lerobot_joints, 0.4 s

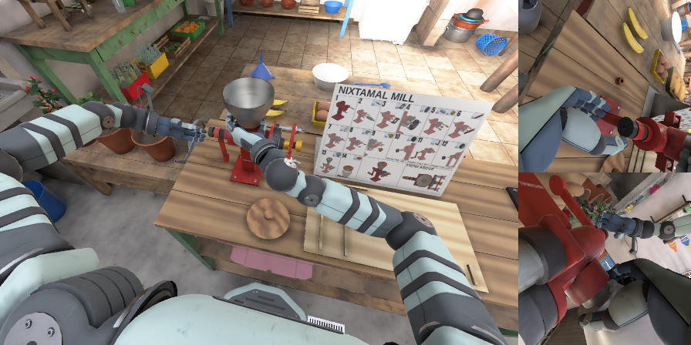R joints 62 14 104 110 -11 48 141, 536 140 240, 100 10 2, -9 99 -8, 55, tips 13 4 105, 18 66 105, 4 77 105, -10 83 102. L joints 113 68 49 81 19 -53 27, 538 303 168, 1 -100 0, -53 -1 85, 44, tips 13 -11 105, 17 -68 105, 3 -68 105, -11 -68 102. Torso joints 685. Base. Camera 125 19 607, 56 13 -82, 23 -97 0
{"right_j1.pos": 61.6, "right_j2.pos": 14.0, "right_j3.pos": 104.1, "right_j4.pos": 110.0, "right_j5.pos": -10.5, "right_j6.pos": 48.3, "right_j7.pos": 140.6, "right_grip.pos": 69, "right_thumb_x.pos": 13.0, "right_thumb_y.pos": 3.9, "right_thumb_z.pos": 104.6, "right_index_x.pos": 18.3, "right_index_y.pos": 66.1, "right_index_z.pos": 105.2, "right_middle_x.pos": 3.9, "right_middle_y.pos": 77.4, "right_middle_z.pos": 105.1, "right_ring_x.pos": -10.2, "right_ring_y.pos": 83.0, "right_ring_z.pos": 102.0, "left_j1.pos": 113.0, "left_j2.pos": 68.3, "left_j3.pos": 49.3, "left_j4.pos": 80.6, "left_j5.pos": 19.4, "left_j6.pos": -53.3, "left_j7.pos": 26.9, "left_grip.pos": 54, "left_thumb_x.pos": 12.6, "left_thumb_y.pos": -11.3, "left_thumb_z.pos": 104.8, "left_index_x.pos": 17.5, "left_index_y.pos": -67.8, "left_index_z.pos": 105.3, "left_middle_x.pos": 3.3, "left_middle_y.pos": -67.7, "left_middle_z.pos": 104.8, "left_ring_x.pos": -10.8, "left_ring_y.pos": -67.9, "left_ring_z.pos": 102.2, "t1.pos": 684.8, "forward.pos": 0.0, "left.pos": 0.0, "turn_left.pos": 0.0}

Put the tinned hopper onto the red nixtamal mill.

{"right_j1.pos": 61.5, "right_j2.pos": 13.9, "right_j3.pos": 103.9, "right_j4.pos": 110.0, "right_j5.pos": -10.9, "right_j6.pos": 48.4, "right_j7.pos": 140.4, "right_grip.pos": 71, "right_thumb_x.pos": 13.1, "right_thumb_y.pos": 2.5, "right_thumb_z.pos": 104.6, "right_index_x.pos": 18.3, "right_index_y.pos": 67.2, "right_index_z.pos": 105.3, "right_middle_x.pos": 4.0, "right_middle_y.pos": 78.4, "right_middle_z.pos": 105.1, "right_ring_x.pos": -10.1, "right_ring_y.pos": 84.0, "right_ring_z.pos": 101.9, "left_j1.pos": 113.0, "left_j2.pos": 68.3, "left_j3.pos": 49.3, "left_j4.pos": 80.7, "left_j5.pos": 19.4, "left_j6.pos": -53.2, "left_j7.pos": 26.9, "left_grip.pos": 54, "left_thumb_x.pos": 12.5, "left_thumb_y.pos": -11.3, "left_thumb_z.pos": 104.8, "left_index_x.pos": 18.0, "left_index_y.pos": -68.4, "left_index_z.pos": 105.2, "left_middle_x.pos": 3.6, "left_middle_y.pos": -68.3, "left_middle_z.pos": 104.8, "left_ring_x.pos": -10.7, "left_ring_y.pos": -68.1, "left_ring_z.pos": 102.2, "t1.pos": 684.9, "forward.pos": -0.1, "left.pos": 0.0, "turn_left.pos": 0.0}
